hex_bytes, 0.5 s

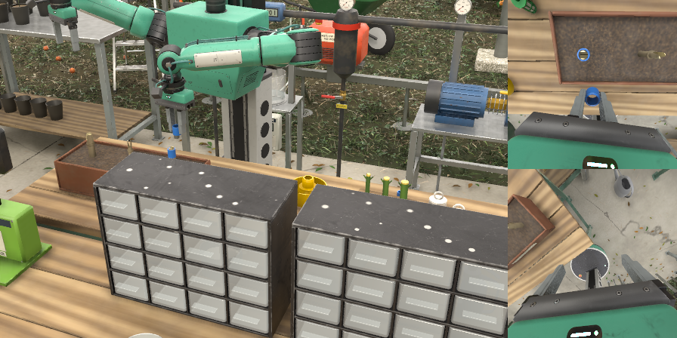R -624 551 1926, 0 100 1, -66 -1 75, 110. L -239 716 1597, 1 100 0, -85 1 53, 26. Base. Camera 909, -1 47 88, 100 2 0

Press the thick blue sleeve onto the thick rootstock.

801807801800800800000A68D1E6A68078097FFFFC800800800
